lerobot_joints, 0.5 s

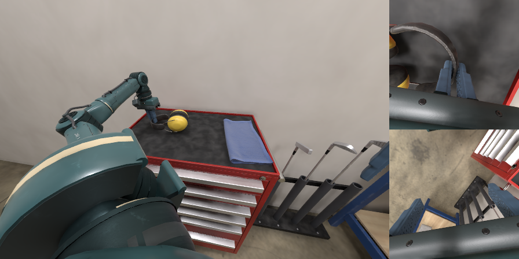R joints 121 20 -91 93 -61 98 -105, 401 -37 1158, 0 0 -100, 0 100 0, 110. L joints 117 106 -97 74 85 -103 3, 248 693 1002, 12 -8 -99, -56 82 -13, 10. Torso joints 387. Camera 81 74 1336, 48 69 -54, 82 -57 0
{"right_j1.pos": 120.7, "right_j2.pos": 20.4, "right_j3.pos": -90.7, "right_j4.pos": 93.1, "right_j5.pos": -60.5, "right_j6.pos": 98.1, "right_j7.pos": -105.4, "right_grip.pos": 100, "left_j1.pos": 116.8, "left_j2.pos": 105.9, "left_j3.pos": -96.9, "left_j4.pos": 73.9, "left_j5.pos": 85.1, "left_j6.pos": -102.6, "left_j7.pos": 2.9, "left_grip.pos": 9, "t1.pos": 387.4}

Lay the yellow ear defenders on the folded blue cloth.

{"right_j1.pos": 120.8, "right_j2.pos": 20.4, "right_j3.pos": -90.6, "right_j4.pos": 93.0, "right_j5.pos": -60.5, "right_j6.pos": 98.2, "right_j7.pos": -105.4, "right_grip.pos": 100, "left_j1.pos": 113.5, "left_j2.pos": 106.5, "left_j3.pos": -88.9, "left_j4.pos": 92.8, "left_j5.pos": 90.0, "left_j6.pos": -104.2, "left_j7.pos": 36.7, "left_grip.pos": 0, "t1.pos": 386.6}
